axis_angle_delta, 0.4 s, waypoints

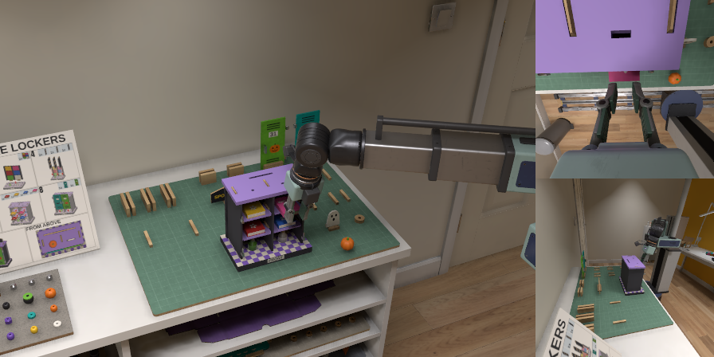R 475 584 156, 26 0 -97, 0 -100 0, 24. Base. Camera -616 1138 1095, 75 -33 -57, -39 -92 1

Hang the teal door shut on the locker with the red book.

position: 2.9 0.1 0.0
base: 0.0 0.0 0.0
